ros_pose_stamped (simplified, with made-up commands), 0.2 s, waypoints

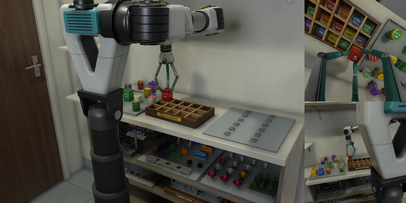R 587 89 103, 0 0 -100, 9 100 0, 43, tips 0 -26 198, 25 13 199, -25 14 199. Base. Camera -679 -682 604, 77 53 -36, 55 -83 -4
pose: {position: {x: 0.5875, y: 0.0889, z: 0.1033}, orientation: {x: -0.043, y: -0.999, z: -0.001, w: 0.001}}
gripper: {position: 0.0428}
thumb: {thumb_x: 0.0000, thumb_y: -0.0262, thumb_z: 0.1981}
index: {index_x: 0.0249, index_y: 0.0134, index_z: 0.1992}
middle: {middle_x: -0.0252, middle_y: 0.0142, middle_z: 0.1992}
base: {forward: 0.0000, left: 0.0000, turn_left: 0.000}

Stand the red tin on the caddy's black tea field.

pose: {position: {x: 0.5871, y: 0.0895, z: 0.0852}, orientation: {x: -0.043, y: -0.999, z: -0.001, w: 0.000}}
gripper: {position: 0.0278}
thumb: {thumb_x: 0.0000, thumb_y: -0.0217, thumb_z: 0.1974}
index: {index_x: 0.0129, index_y: 0.0100, index_z: 0.1962}
middle: {middle_x: -0.0125, middle_y: 0.0106, middle_z: 0.1962}
base: {forward: -0.0001, left: 0.0000, turn_left: 0.000}
